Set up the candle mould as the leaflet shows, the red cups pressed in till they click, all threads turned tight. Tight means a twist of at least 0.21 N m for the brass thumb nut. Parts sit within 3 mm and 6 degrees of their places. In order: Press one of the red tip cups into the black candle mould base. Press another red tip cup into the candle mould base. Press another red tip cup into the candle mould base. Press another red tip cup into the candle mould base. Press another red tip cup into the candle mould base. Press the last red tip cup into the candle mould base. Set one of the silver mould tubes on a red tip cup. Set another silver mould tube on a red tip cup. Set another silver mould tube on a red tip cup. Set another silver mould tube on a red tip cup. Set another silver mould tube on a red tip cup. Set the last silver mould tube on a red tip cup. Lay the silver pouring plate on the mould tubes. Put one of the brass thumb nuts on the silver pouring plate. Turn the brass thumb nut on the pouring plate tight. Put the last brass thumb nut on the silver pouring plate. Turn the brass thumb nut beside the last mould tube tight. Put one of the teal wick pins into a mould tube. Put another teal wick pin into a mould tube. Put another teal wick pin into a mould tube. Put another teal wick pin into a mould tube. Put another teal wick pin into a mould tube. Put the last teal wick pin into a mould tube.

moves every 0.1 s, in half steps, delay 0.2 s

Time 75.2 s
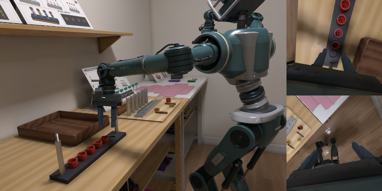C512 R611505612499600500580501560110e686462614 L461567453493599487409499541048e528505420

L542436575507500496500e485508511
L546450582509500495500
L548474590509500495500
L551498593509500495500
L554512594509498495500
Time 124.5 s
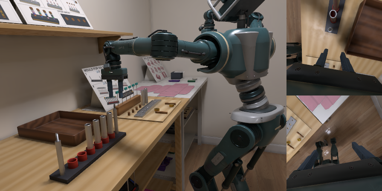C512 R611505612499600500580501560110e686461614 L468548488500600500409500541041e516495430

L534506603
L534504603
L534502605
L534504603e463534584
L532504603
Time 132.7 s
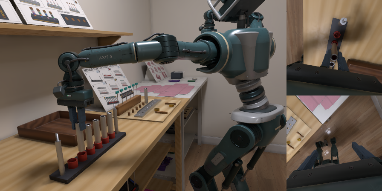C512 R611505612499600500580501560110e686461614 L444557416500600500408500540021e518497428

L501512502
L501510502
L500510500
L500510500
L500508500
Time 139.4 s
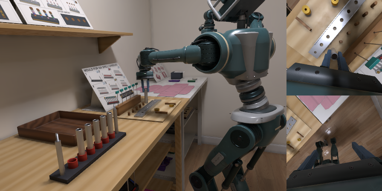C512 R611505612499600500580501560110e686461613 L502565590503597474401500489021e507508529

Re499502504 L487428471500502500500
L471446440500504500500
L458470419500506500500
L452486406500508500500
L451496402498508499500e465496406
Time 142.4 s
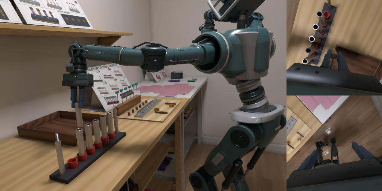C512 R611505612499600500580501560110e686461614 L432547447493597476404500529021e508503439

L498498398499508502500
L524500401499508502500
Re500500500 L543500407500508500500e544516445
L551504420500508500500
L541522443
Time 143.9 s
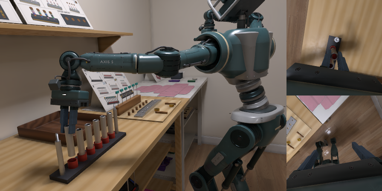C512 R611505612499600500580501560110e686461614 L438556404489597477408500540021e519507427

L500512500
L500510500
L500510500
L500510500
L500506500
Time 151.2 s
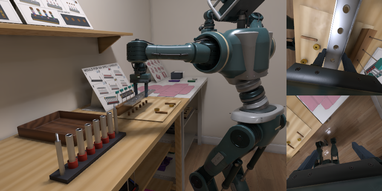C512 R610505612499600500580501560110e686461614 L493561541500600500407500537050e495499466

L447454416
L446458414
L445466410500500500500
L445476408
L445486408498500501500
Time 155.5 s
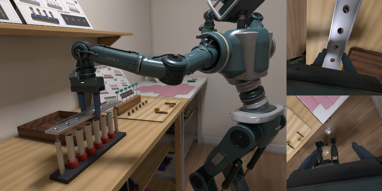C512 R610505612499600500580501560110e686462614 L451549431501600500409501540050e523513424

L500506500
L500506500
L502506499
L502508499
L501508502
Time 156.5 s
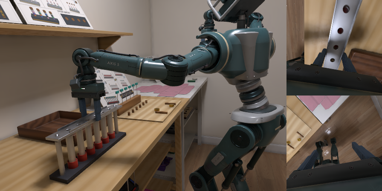C512 R610505612499600500580501560110e686462614 L450554431500600500409501540050e524514423

L502504501
L500504500
hold
hold
hold
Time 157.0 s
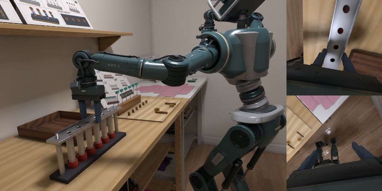C512 R611505612499600500580501560110e686461614 L450556431500600500408500540050e524514423

L500498500500500500500
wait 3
L500500500500500500510
L500500500500500500506
hold
hold
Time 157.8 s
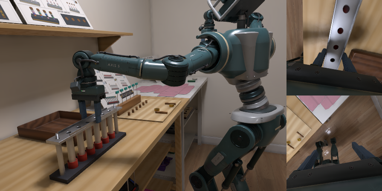C512 R611505612499600500580501560110e686462614 L450556431500600500408500540055e524514423

L500494500
L500480500
L502466499498500501500
L502464499
L500472500
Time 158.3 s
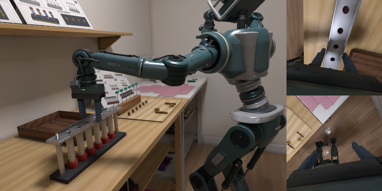C512 R611505612499600500580501560110e686462614 L450554431500600501408500540056e524514423

L500486500
hold
hold
hold
R500494500e500494500 L500494500e499496502
R500480500e500480500 L500480500e499482502
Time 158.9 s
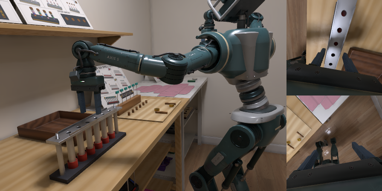C512 R611505612499600500580501560110e686462614 L451548431500600500409500540056e523512424

R500464500e500466500 L500466500e498466501
R500454500e499458498 L500454500e498458501
R500450500e499456498 L500448500e497456503
R500456500e500458500 L500454500e497458503
R500458500e500458500 L500460500e498458501
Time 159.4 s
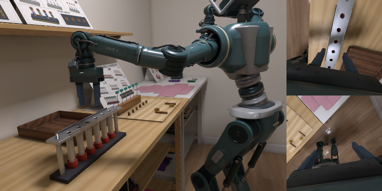C512 R611496612499600500580501560110e686455614 L451539431500600500409500540056e523506424

R500458500e500460500 L500460500e500458500
R500464500e500462500 L500464500e500460500
R500480500e501468502 L500478500e502466499
L500494500
hold
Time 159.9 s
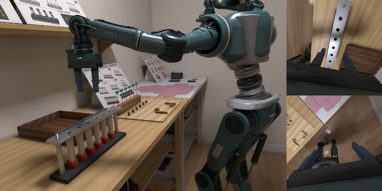C512 R611485612499600500580501560110e686443614 L451528431500600500409500540056e523495424

hold
hold
hold
B500502500
B500507500
B499515500
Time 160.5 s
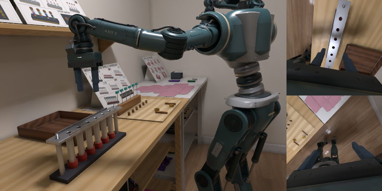C512 R611485612499600500580501560110e686441614 L451528431500600500408500540056e523493424

B499523500
R497498497 B499528500
B499529500
B499527500
B499522500
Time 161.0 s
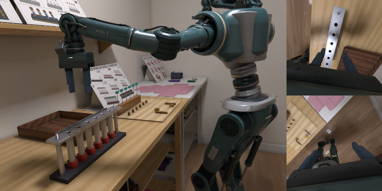C512 R603485606499600500580501560110e679441608 L443528425500600500409500540056e516493418

B500515500
B500507500
hold
hold
hold
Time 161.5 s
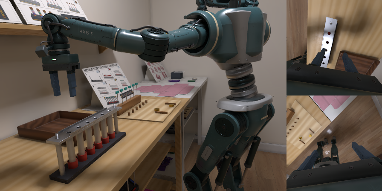C512 R595484599499600500580501560110e670441601 L435528419500600500408500540056e508493411

hold
L518510526e517496486
L542516554e534496475
L556520573e536496474
L561524582e535494477
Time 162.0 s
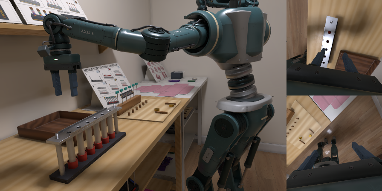C512 R595484600499600500580501560110e671441602 L437529421500600500409500540056e509492410

L564526585e526498484
L566526584
L566526586502500499500
L566528586
L564526587e493500504
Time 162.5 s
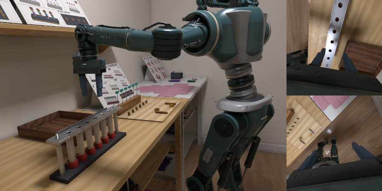C512 R595484600499600500580501560110e670441602 L453535443500600499409500540056e517492405

L564526587502500499497e488506508
L564526587
L564526585
L564526587
L564526585e452494536
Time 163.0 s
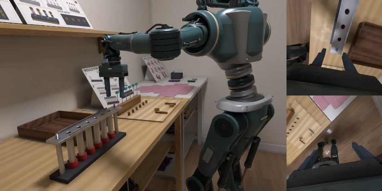C512 R595484600499600500580501560110e670441601 L471543467499600499408500540053e515491406

L564526585
L564524585
L563524583
L564526585
L564526585502500499500
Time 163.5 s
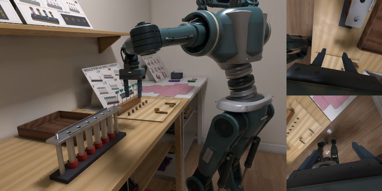C512 R595484600499600500580501560110e670441601 L488550491499600499408500540053e501488417

L564526585
L563524583
Re500502500 L563524583501500498500e458492628
L564524585e468496633
L562524586e483502635
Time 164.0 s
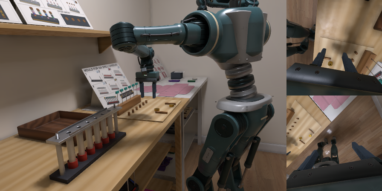C512 R595485600499600500580501560110e670441601 L506557515499600499409500540053e482484446

L561526584e496508631
L563526583502500499497
L564524585
L564526585
L561524582
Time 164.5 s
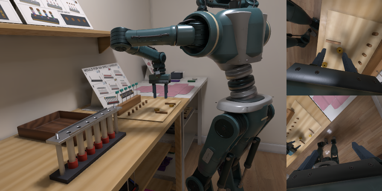C512 R595485600499600500580501560110e670442601 L523564538500600499408500540050e478485483

L556524573
L542530556
L528534535
L514530519
L502522506e510506512
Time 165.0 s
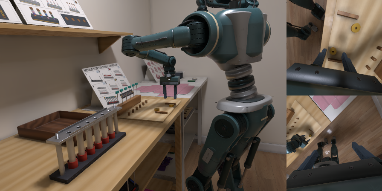C512 R595485600499600500580501560110e670442601 L539572559500600500408500540050e487493509

L498512499e503498503
hold
hold
hold
L498512501500502500500
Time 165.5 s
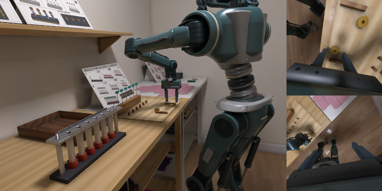C512 R595485600499600500580501560110e670441602 L540577561500600500408500540050e489495512

L498524501501502502489
L500528500
L500524500
L499514498
hold
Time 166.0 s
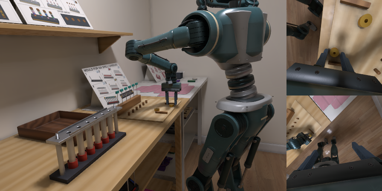C512 R595485600499600500580501560110e670441602 L540582561499600500409499541039e490497513

hold
L500500500500500500479
hold
hold
hold
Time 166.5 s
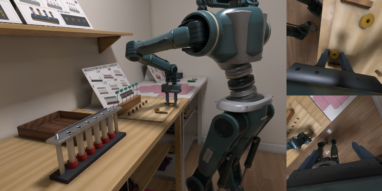C512 R595485600499600500580501560110e670441602 L540583561499600500409499541033e490498513

hold
hold
L494468494
L485440484
L466440458
L446454433
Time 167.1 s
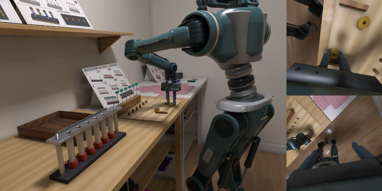C512 R595485600499600500580501560110e670441602 L539578560499600501409499541027e489497512

L436460421
L436462419e465466393
L438462421e475466391
L438464421e483474384
Re502498499 L436464419e495480376
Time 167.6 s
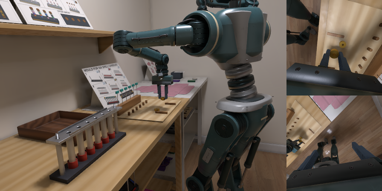C512 R595485600499600500580501560110e670442602 L524566541500600501409499541027e479487489

L436464421
L436464421
L436462421498500501500
L436462421
L436464421
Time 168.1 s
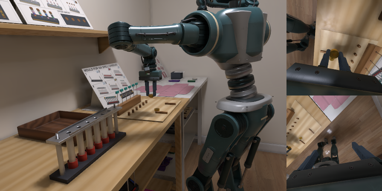C512 R595485600499600500580501560110e671441601 L506555519500600501409500541027e480482453

L436464421
L434464422
L434464422
L436464421e557526441
L436462421e551530455
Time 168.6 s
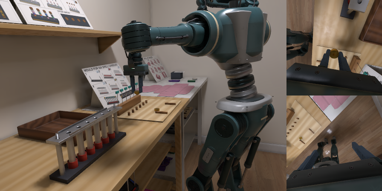C512 R595485600499600500580501560110e671441601 L489545496500600501409500541027e495486423

L436462421
L437466423
L441470430
L454488445
L467506462
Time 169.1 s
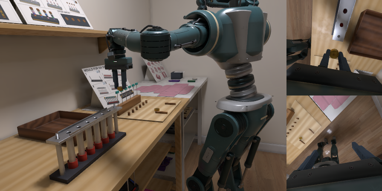C512 R595485600499600500580501560110e671441602 L472535474500600501409500541027e509492410

L482516481e505504496
L494518495498500501500e500504500
L500512500e499504502
L501506502
L500504500
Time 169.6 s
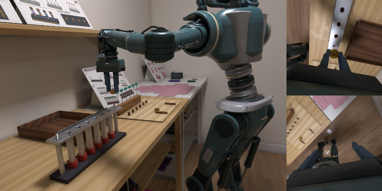C512 R595484600499600500580501560110e670442601 L466537467500600500409500541027e512493408

L500504500
hold
hold
hold
L501520498
L503540497
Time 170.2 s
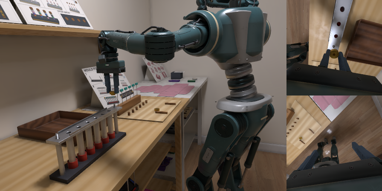C512 R595485600499600500580501560110e670441601 L466538468500600500409500541027e512493408

L501542498
L500534500
L502524499
L500512500
L500508500
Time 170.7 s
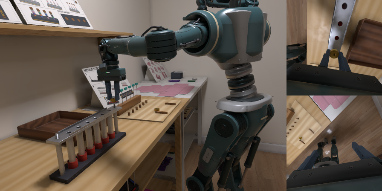C512 R595485600499600500580501560110e671441601 L467547467500600500409500541027e513493408

L500508500
L500506500
hold
hold
hold
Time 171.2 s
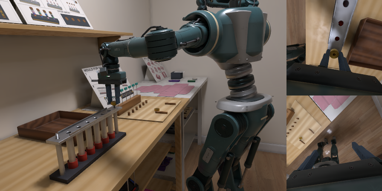C512 R595485600499600500580501560110e671441601 L467550467500600500409500541027e513493408

L500502500
L500506500
L500508500
L500508500500506500500e499506502
L500504500500540500500e502508499
L500504500500578500500
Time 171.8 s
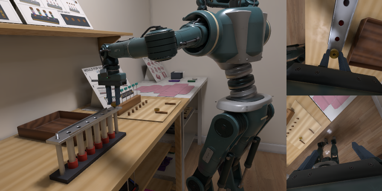C512 R595485600499600500580501560110e671441601 L467551467500600500409500542027e513492408

L500504500500596500500
L500504500499600498500e498496501
L501504498499598498500
L501504498500598500500e502498499
L501504498498598499500
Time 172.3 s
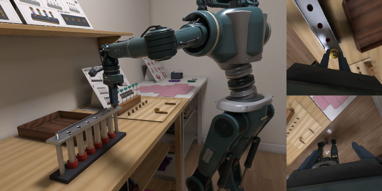C512 R595485600499600500580501560110e670441601 L466551467500600500464500593027e513492408

L501502498498600499500e501498498
L501502498498600499500
L501502498498592499500
L501502496498556501500
L501502496498520501500
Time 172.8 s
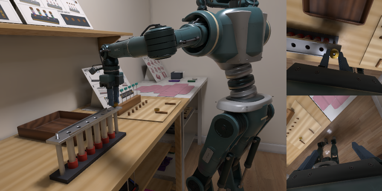C512 R595485600499600500580501560110e670441601 L466551468500600500553500585027e513491408

hold
hold
L500500500500500500500
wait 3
L501502498498454501510
L501502496498408501500e500500500
